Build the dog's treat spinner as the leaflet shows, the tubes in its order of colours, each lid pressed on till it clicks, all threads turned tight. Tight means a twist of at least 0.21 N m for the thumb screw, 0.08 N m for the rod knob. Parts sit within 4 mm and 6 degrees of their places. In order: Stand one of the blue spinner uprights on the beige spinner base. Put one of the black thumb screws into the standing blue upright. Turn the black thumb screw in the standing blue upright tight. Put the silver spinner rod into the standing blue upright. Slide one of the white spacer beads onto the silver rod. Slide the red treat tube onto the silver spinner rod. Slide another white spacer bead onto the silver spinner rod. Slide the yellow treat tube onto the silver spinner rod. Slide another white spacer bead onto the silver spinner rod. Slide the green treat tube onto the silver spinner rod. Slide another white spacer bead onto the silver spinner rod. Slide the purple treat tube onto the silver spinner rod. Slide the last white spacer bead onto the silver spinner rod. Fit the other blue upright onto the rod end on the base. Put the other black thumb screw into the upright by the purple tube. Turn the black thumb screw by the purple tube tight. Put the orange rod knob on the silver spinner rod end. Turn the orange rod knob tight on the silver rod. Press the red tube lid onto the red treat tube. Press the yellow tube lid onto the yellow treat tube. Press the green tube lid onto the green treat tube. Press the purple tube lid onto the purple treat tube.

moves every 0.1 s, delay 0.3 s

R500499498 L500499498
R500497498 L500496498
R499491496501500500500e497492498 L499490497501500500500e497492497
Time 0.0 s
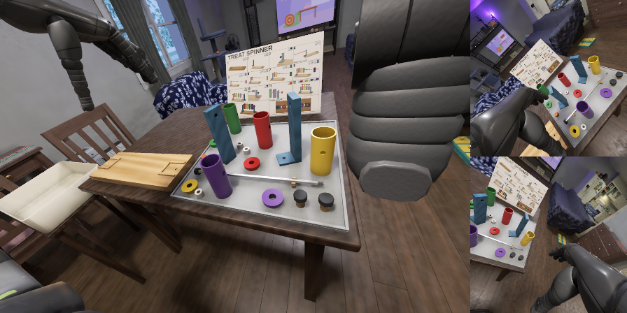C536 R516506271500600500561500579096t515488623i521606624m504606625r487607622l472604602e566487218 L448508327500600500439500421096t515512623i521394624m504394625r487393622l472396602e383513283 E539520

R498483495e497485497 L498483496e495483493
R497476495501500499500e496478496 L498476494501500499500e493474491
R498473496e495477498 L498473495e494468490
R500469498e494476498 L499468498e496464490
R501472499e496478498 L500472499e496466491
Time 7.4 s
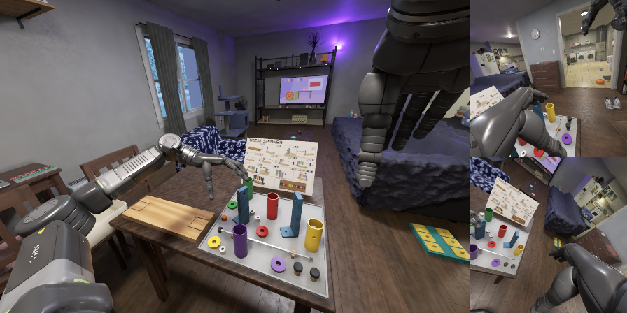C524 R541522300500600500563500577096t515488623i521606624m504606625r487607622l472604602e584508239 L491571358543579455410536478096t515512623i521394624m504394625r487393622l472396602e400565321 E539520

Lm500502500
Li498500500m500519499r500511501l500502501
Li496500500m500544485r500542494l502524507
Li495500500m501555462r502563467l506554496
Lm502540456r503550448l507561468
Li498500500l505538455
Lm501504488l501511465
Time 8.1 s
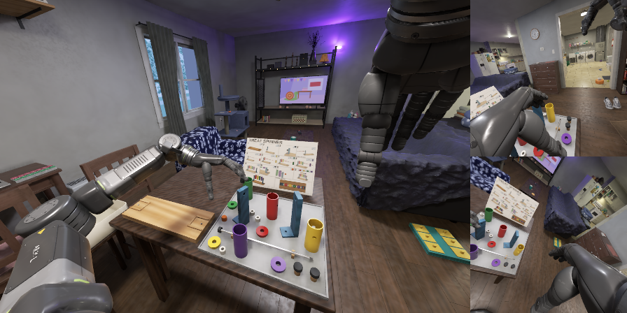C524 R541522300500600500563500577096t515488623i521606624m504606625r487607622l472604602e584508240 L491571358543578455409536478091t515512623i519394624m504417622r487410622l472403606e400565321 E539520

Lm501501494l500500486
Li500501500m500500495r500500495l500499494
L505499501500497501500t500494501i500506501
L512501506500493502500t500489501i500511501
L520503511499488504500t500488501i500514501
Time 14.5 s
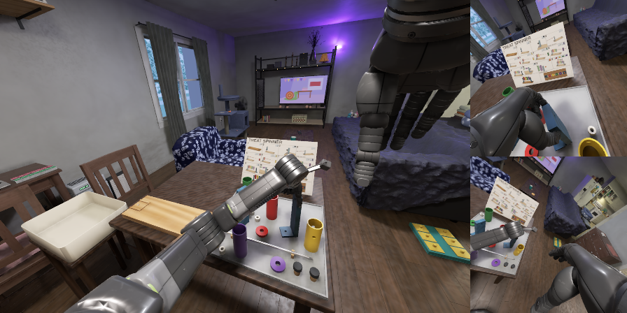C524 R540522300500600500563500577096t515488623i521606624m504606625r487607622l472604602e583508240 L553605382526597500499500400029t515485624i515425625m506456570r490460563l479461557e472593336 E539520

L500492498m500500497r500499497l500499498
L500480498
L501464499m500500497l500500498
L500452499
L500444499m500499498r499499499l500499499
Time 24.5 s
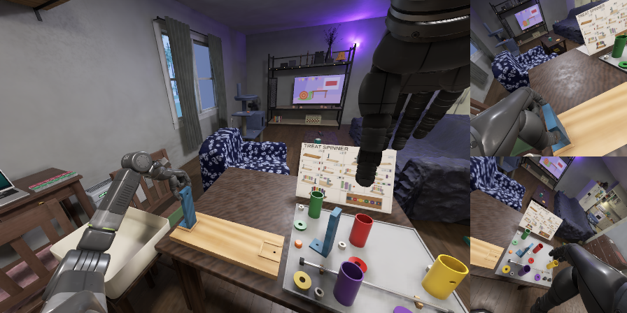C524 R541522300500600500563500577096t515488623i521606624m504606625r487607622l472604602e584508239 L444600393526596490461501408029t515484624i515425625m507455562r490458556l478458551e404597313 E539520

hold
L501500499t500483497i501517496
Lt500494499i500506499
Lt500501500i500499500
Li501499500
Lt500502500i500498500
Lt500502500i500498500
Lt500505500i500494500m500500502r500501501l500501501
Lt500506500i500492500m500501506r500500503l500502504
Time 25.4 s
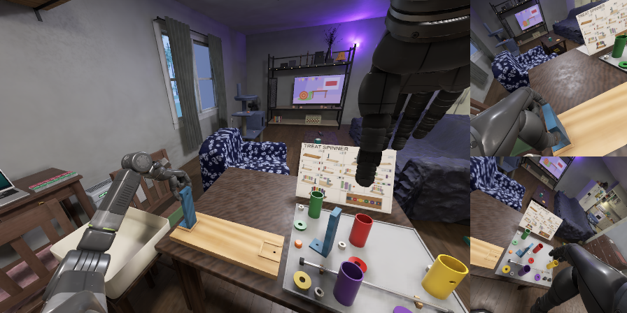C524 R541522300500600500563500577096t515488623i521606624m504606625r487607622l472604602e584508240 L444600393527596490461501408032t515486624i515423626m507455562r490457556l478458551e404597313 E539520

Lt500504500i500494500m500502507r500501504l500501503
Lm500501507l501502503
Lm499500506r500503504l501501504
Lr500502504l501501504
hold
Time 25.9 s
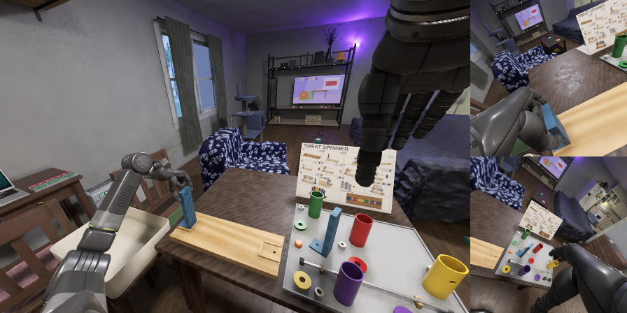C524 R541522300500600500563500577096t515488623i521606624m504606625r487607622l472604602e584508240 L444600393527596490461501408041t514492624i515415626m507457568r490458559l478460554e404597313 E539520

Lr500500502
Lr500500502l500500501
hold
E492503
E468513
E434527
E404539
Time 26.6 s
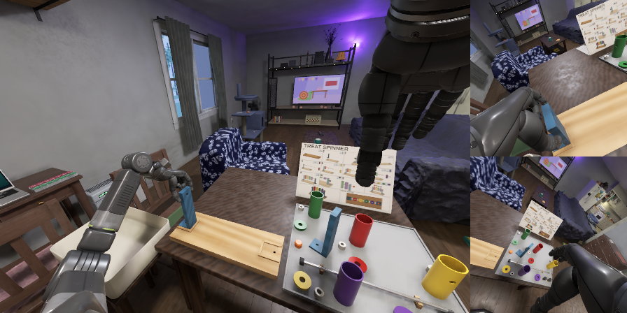C524 R541522300500600500563500577096t515488623i521606624m504606625r487607622l472604602e584508240 L444600393527596490461501408042t515492624i515415626m506457574r490460565l479461559e404597313 E539520

E387546
E390545
E412536
E446522
hold
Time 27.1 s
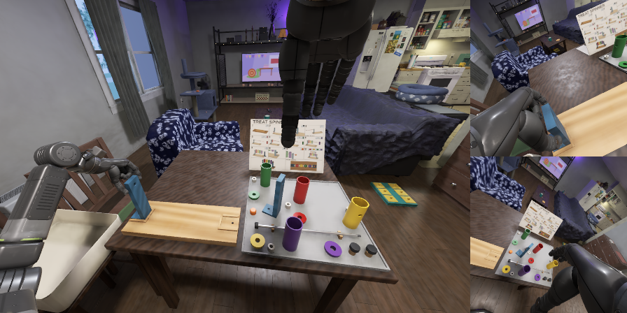C533 R516519310500600500535500594096t515488623i521606624m504606625r487607622l472604602e576505267 L393597366528596499493501400042t515492624i515415626m506457574r490460566l479461559e381594278 E520528

hold
hold
hold
hold
hold
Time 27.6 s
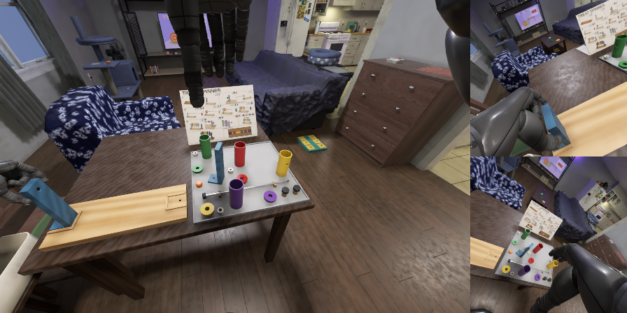C540 R490516312500600500505500600096t515488623i521606624m504606625r487607622l472604602e561502290 L357594329527596508523501403042t515492624i515415626m506457574r490460566l479461559e372591241 E503535

L502485499t501496500i500503500
L506473500t501491500i500504500
L523471503501500499500t500495500i500504500
L542482506501500498500t500496500i500505500
L555494508t500497500i500505500
L557502509500501497500t500497500e503507502
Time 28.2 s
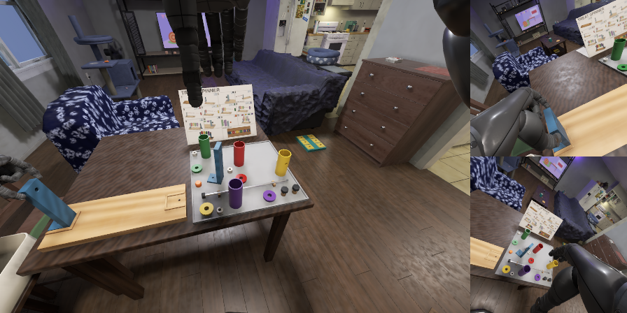C540 R490516312500600500505500600096t515488623i521606624m504606625r487607622l472604602e561502290 L358588329527596508524501403035t515487624i515418626m506457574r490460566l479461559e371588242 E502535

L558507509i500503500
L558508509501500496500t501491499i501510499m500500498r500499499l500499498
L558508509t500498500i500503500m500500501r500499500l500499500
L558508509501500496500t500501500i500498500r500500501l500500501
L558508509i499495500
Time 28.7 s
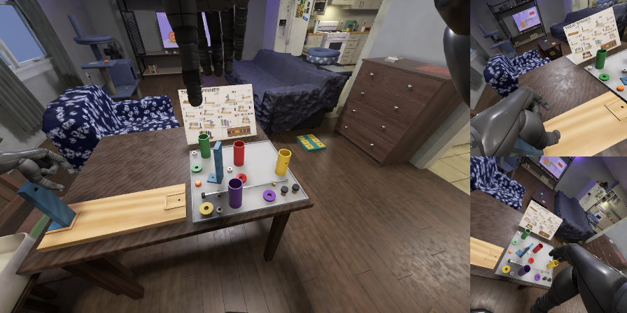C540 R490516312500600500505500600096t515488623i521606624m504606625r487607622l472604602e561502290 L384587332531595508523501403028t515483624i515424626m506457574r490460566l479461559e372589243 E502535

L559508509501500496500
L558508509501500497500
L558508509501500497500
L558507509501500497500e519514530
L558508509501500497500
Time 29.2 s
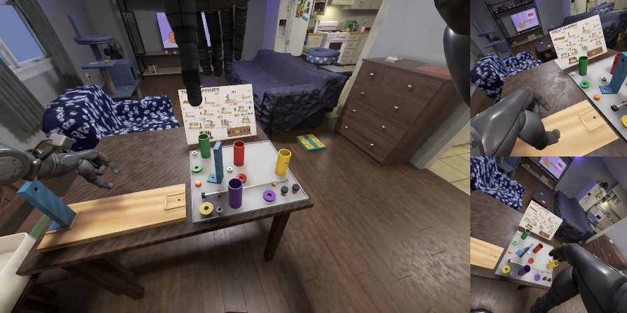C540 R490516312500600500505500600096t515488623i521606624m504606625r487607622l472604602e560502290 L413592337536593510524501403027t515482624i515424625m506457575r490460566l478461560e374592249 E502535

L559508509501501497500
L558508508500501497500
L558508508501500497500
L558508509501500497500
L558508509501500497500
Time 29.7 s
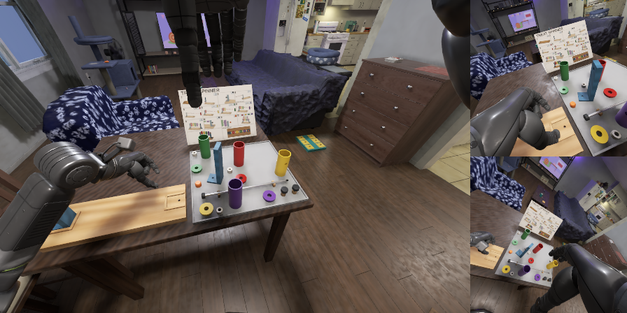C540 R490516312500600500505500600096t515488623i521606624m504606625r487607622l472604602e560502290 L441597342540591510523501403027t515482624i515424625m506457575r490460566l478461560e383599264 E502535

L558508508501500497500
L558508508501500497500
L558508508501500497500
L558508508501500497500
L557508508501500497500
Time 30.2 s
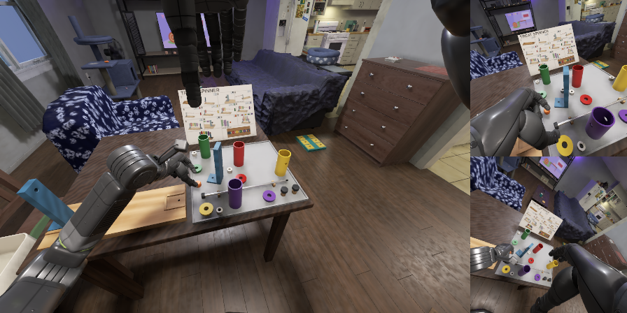C540 R490516312500600500505500600096t515488623i521606624m504606625r487607622l472604602e560502290 L470601346545589511523501403027t515482624i515424625m506457575r490460566l478461560e401606278 E502535

L557508508501500497500
L558508508501500497500
L558508508501500497500e540499514
L557508508501500497500e532490517
L557508508501500497500e533489516
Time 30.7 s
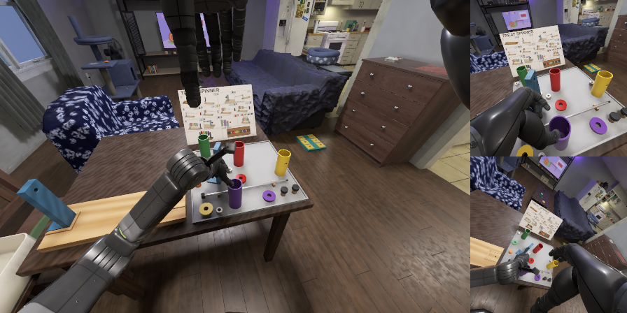C540 R490516312500600500505500600096t515488623i521606624m504606625r487607622l472604602e560502289 L498606351549586512523500403027t515482624i515424625m506457575r490460566l478461560e423611287 E502535

L557508509501500497500e539492511
L557509508501500497500e544495506
L556510508501500497500e542493504
L554516507501500497500e534487507
L548523507e524481511
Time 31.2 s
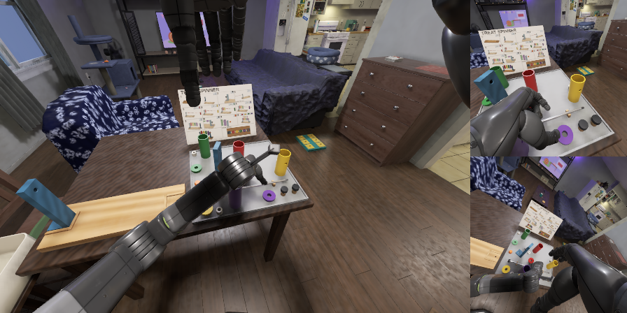C540 R490516312500600500505500600096t515488623i521606624m504606625r487607622l472604602e560502289 L527610355553584512523500403027t515482624i515424625m506457575r490460566l478461560e442608294 E502535

L530530505e508483511
L511530502e496489508
L500521500e492496504
L498508500500500499500e495499502
Le498500500
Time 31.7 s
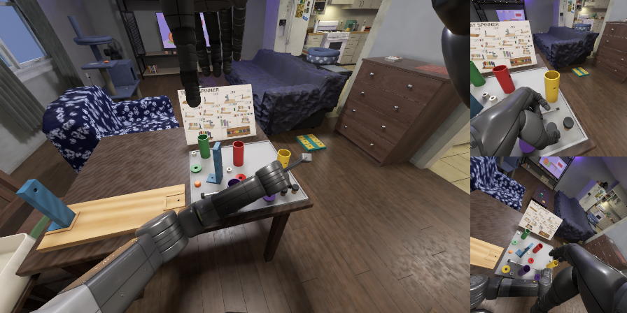C540 R490516312500600500505500600096t515488623i521606624m504606625r487607622l472604602e559502289 L548621358555582513523500403027t515482624i515424625m506457575r490460566l478461560e456601298 E502535

hold
hold
hold
hold
hold
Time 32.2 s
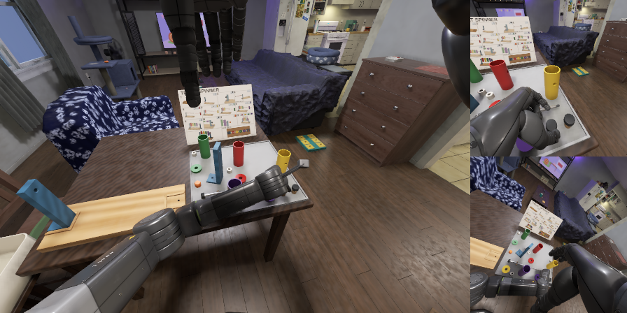C540 R490516312500600500505500600096t515488623i521606624m504606625r487607622l472604602e559502289 L548625359556582513523500403027t515482624i515424625m506457575r490460566l478461560e454600299 E502535

hold
L499499499
L498499499
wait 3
L500512500
L501523501500499499500
L501525500
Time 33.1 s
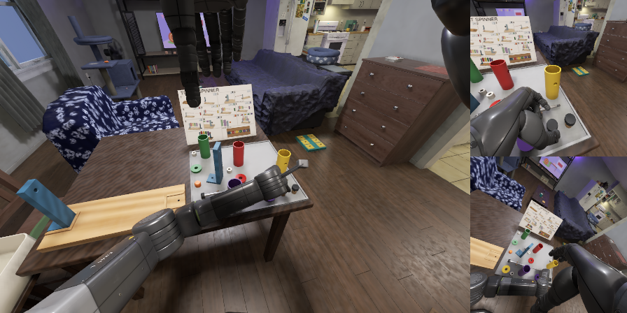C540 R490516312500600500505500600096t515488623i521606624m504606625r487607622l472604602e559502289 L548625359556582513523500403027t515482624i515424625m506457575r490460566l478461560e454601299 E502535

L500515500
L499508499500500500500
hold
hold
Lt500497500i500502500
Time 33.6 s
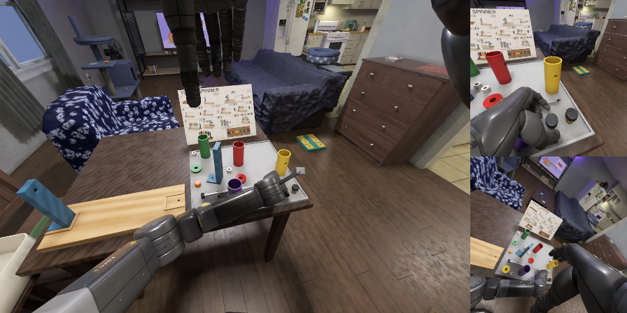C540 R490516312500600500505500600096t515488623i521606624m504606625r487607622l472604602e559502289 L548633359556582513523500403027t515482624i515424625m506457575r490460566l478461560e455604296 E502535

Lt500491500i500508500
Lt500488500i500512500
Lt500489500i500512500
Lt500499500i500502500
Lt500494498i501505498m500500498r500500498l501500498
Lt501488496i502511496m500500497r500500497l501500497
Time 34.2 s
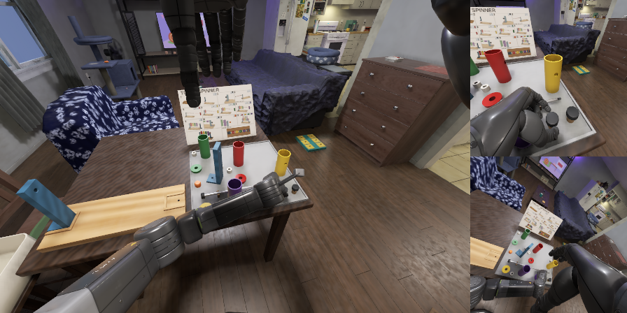C540 R490516312500600500505500600096t515488623i521606624m504606625r487607622l472604602e559502289 L548634359556582513523500403016t515475624i515430625m506457574r490460566l478461560e455604296 E502535

Lt501484495i502514495
Lt502483496i502514496m500500497r500500497l501500497
Lm500500497r500500497
Lm500500497l500500498
Lm500500497r500500497l500500498
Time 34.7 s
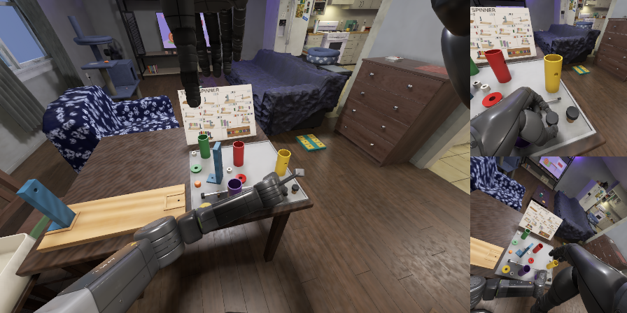C540 R490516312500600500505500600096t515488623i521606624m504606625r487607622l472604602e559502289 L548634359556582513523500403012t515473624i516435625m506457572r490460564l479461557e455604296 E502535

hold
Li501515496m500500497r500500497l500499498
L500491500
L500478500m500500497r499499498l500499498e499490508
L500462500e499484512
L499450499e497474518
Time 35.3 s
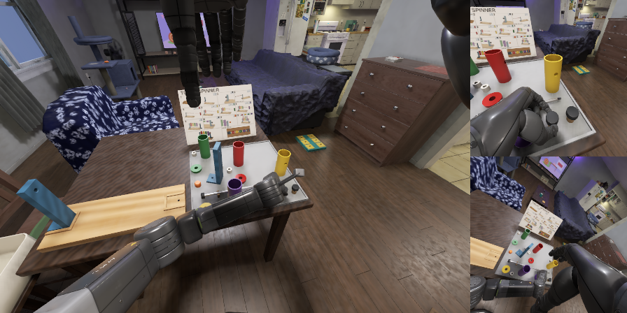C540 R490516312500600500505500600096t515488623i521606624m504606625r487607622l472604602e559502289 L548634359556582513523500403012t515472624i516435625m506456567r491460559l479461553e455604296 E502535

L500442499t501484495m500499499r500498499l500499499e498466521
L500439499e500465519
L499444499e503470514
L499452499e501470513
L500467499e499473511
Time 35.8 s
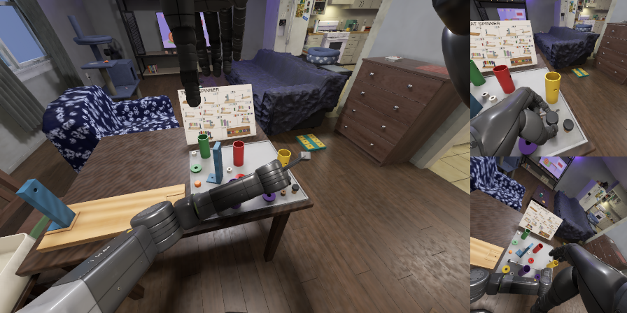C540 R490516312500600500505500600096t515488623i521606624m504606625r487607622l472604602e559502289 L548616359556581514524500403012t516472624i515434625m506456564r490459557l478459552e454595303 E502535

L500484499e498483507
hold
hold
hold
B500501500
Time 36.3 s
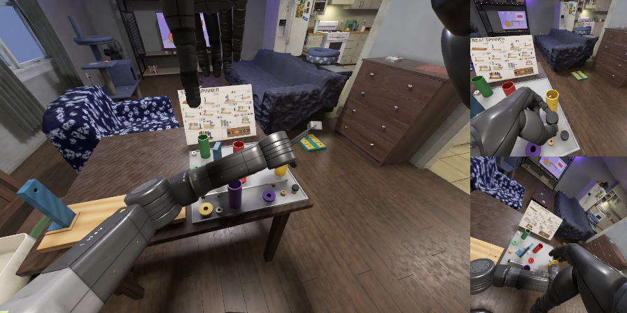C540 R490516312500600500505500600096t515488623i521606624m504606625r487607622l472604602e559502289 L548596359556582513523500403012t516472624i515434625m506456563r490458556l478459551e454582309 E502535

B499507500
B499519501
L497498499 B498534501
B497546501
B496554501
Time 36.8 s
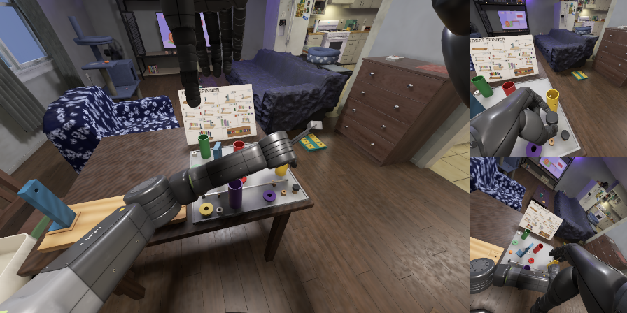C540 R490516312499600500505500600096t515488623i521606624m504606625r487607622l472604602e559502289 L548596359556582513523500403012t516472624i515434625m506456563r490458556l478459551e453581309 E502535

B496559502
B496559502
L503499499 B496556502
B496547501
B497537501
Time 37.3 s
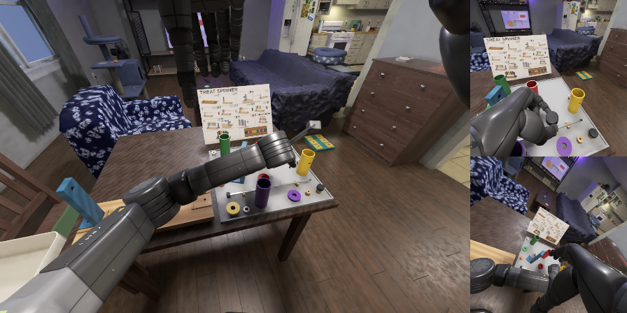C540 R489516312500600500505500600096t515488623i521606624m504606625r487607622l472604602e562502289 L548596359556582513523500403012t516472624i515434625m506456563r490458556l478459551e457581309 E502535

B498525501
B500511500
hold
hold
hold
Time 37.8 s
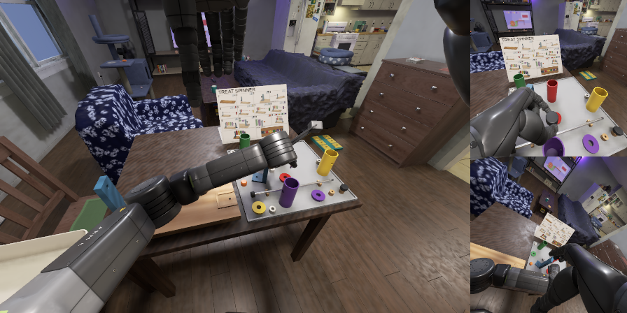C540 R490516312500600500505500600096t515488623i521606624m504606625r487607622l472604602e562502289 L549596359557581513523500403012t516472624i515434625m506456563r490458556l478459551e456581309 E502535

hold
Lt500485496i503516495m500499499r500499499
hold
hold
hold
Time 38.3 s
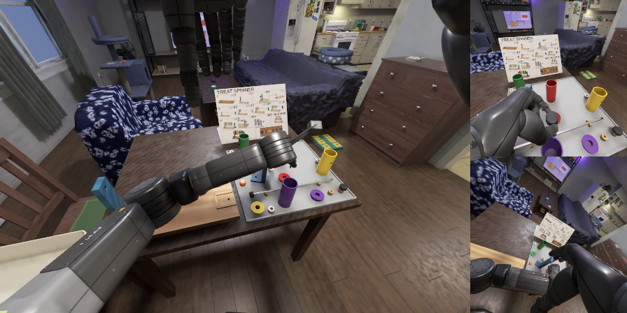C540 R490516312500600500505500600096t515488623i521606624m504606625r487607622l472604602e559502289 L548596359556582513523500403012t515472624i515434625m506455563r490458556l478459551e453581309 E502535

hold
hold
E502500
E519501
E547503
E577506
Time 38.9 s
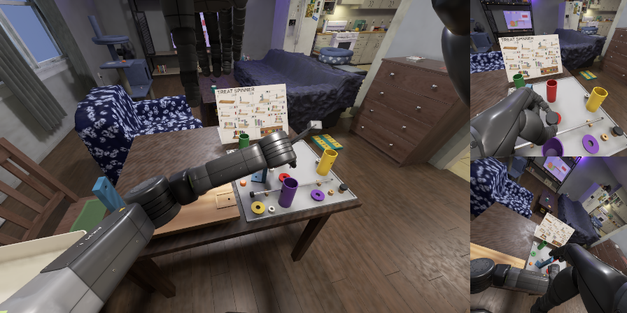C540 R490516312500600500505500600096t515488623i521606624m504606625r487607622l472604602e559502289 L548596359556582513523500403012t514472624i516434625m506455562r490457556l478459551e453581309 E502535

E593507
Lt502484495i502515495 E587507
E560504
hold
hold
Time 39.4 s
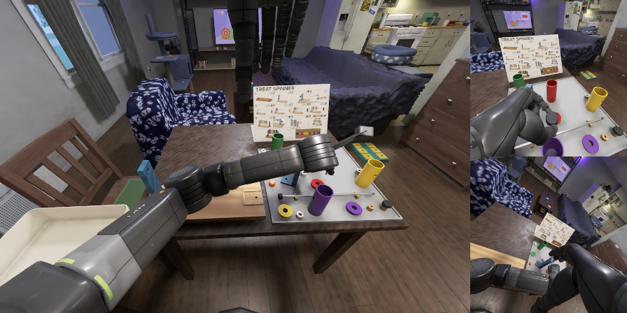C541 R510516312500600500529500596096t515488623i521606624m504606625r487607622l472604602e572502273 L579596343558582499498500400012t514472624i516434625m506455562r490457556l478459551e475581318 E517536

hold
hold
hold
hold
hold
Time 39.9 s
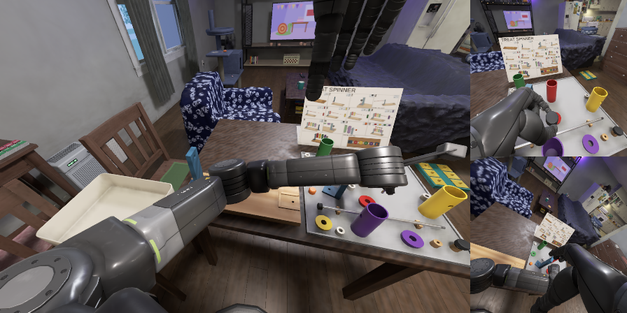C541 R527516308500600500548500587096t515488623i521606624m504606625r487607622l472604602e580502257 L600596325556582487478500402012t515472624i516434625m506455562r490457556l478459551e493581321 E529537

Le503511494
Lt503484496e506522486
Le508528480
Le509527477
Le510526475
Le509520479
hold
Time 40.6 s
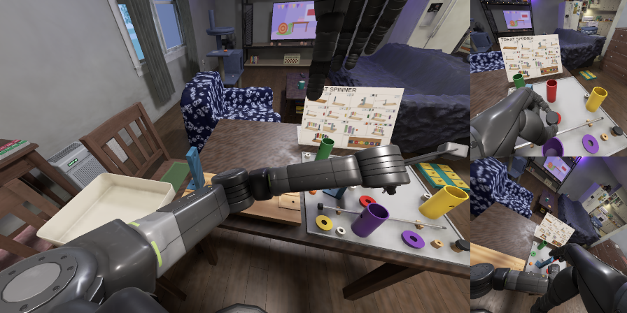C541 R527516308500600500549500587096t515488623i521606624m504606625r487607622l472604602e580501257 L600595325556582487478500403013t516472624i516435625m506455562r490457556l478459551e495588317 E529537

hold
hold
L497498500
L488495507e489495513
L476491514500499500500e477489526
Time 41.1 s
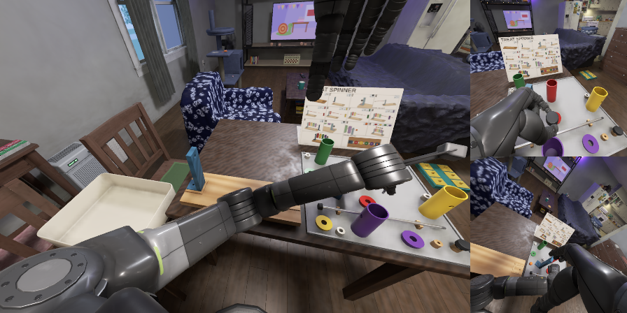C541 R527516308500600500548500587096t515488623i521606624m504606625r487607622l472604602e580502257 L600596325556582487478499403012t516472624i516435625m506455562r490457556l478459551e498595310 E529537

L463487524500498500500e466487533
L454485528500497500500e461493529
L450484531500497500500e460498523
L450483530500498500500e461499518
L450483530500498501500e461498516
